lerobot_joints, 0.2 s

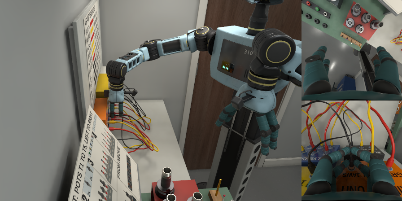R joints 61 48 -64 84 70 -91 -29, 532 -292 1070, 2 -2 -100, 49 87 -1, 0, tips 19 -10 130, 19 6 128, -19 12 131, -19 -13 131. L joints 91 53 -65 96 -86 116 -46, 472 271 1305, 0 0 -100, 0 -100 0, 112, tips 19 66 131, 19 -66 131, -19 -66 131, -19 66 131. Torso joints 889. Base. Camera 952 484 1646, -54 -68 -49, -80 60 5
{"right_j1.pos": 61.5, "right_j2.pos": 48.1, "right_j3.pos": -64.1, "right_j4.pos": 83.7, "right_j5.pos": 69.9, "right_j6.pos": -91.3, "right_j7.pos": -29.3, "right_grip.pos": 0, "right_thumb_x.pos": 18.8, "right_thumb_y.pos": -10.0, "right_thumb_z.pos": 129.5, "right_index_x.pos": 18.6, "right_index_y.pos": 5.6, "right_index_z.pos": 128.4, "right_middle_x.pos": -18.6, "right_middle_y.pos": 11.6, "right_middle_z.pos": 130.6, "right_ring_x.pos": -18.6, "right_ring_y.pos": -12.8, "right_ring_z.pos": 130.6, "left_j1.pos": 91.3, "left_j2.pos": 53.2, "left_j3.pos": -65.2, "left_j4.pos": 96.2, "left_j5.pos": -86.1, "left_j6.pos": 115.6, "left_j7.pos": -45.9, "left_grip.pos": 100, "left_thumb_x.pos": 18.6, "left_thumb_y.pos": 66.1, "left_thumb_z.pos": 131.0, "left_index_x.pos": 18.6, "left_index_y.pos": -66.1, "left_index_z.pos": 131.0, "left_middle_x.pos": -18.6, "left_middle_y.pos": -66.1, "left_middle_z.pos": 131.0, "left_ring_x.pos": -18.6, "left_ring_y.pos": 66.1, "left_ring_z.pos": 131.0, "t1.pos": 888.7, "forward.pos": 0.0, "left.pos": 0.0, "turn_left.pos": 0.0}

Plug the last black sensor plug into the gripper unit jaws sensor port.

{"right_j1.pos": 61.5, "right_j2.pos": 49.1, "right_j3.pos": -63.7, "right_j4.pos": 86.2, "right_j5.pos": 70.3, "right_j6.pos": -92.2, "right_j7.pos": -28.0, "right_grip.pos": 24, "right_thumb_x.pos": 18.8, "right_thumb_y.pos": -22.0, "right_thumb_z.pos": 131.5, "right_index_x.pos": 18.6, "right_index_y.pos": 22.6, "right_index_z.pos": 131.4, "right_middle_x.pos": -18.6, "right_middle_y.pos": 21.6, "right_middle_z.pos": 131.6, "right_ring_x.pos": -18.6, "right_ring_y.pos": -21.8, "right_ring_z.pos": 131.6, "left_j1.pos": 91.3, "left_j2.pos": 53.6, "left_j3.pos": -65.1, "left_j4.pos": 96.8, "left_j5.pos": -85.8, "left_j6.pos": 115.6, "left_j7.pos": -45.7, "left_grip.pos": 100, "left_thumb_x.pos": 18.6, "left_thumb_y.pos": 66.1, "left_thumb_z.pos": 131.0, "left_index_x.pos": 18.6, "left_index_y.pos": -66.1, "left_index_z.pos": 131.0, "left_middle_x.pos": -18.6, "left_middle_y.pos": -66.1, "left_middle_z.pos": 131.0, "left_ring_x.pos": -18.6, "left_ring_y.pos": 66.2, "left_ring_z.pos": 131.0, "t1.pos": 888.7, "forward.pos": 0.2, "left.pos": -0.1, "turn_left.pos": 0.0}
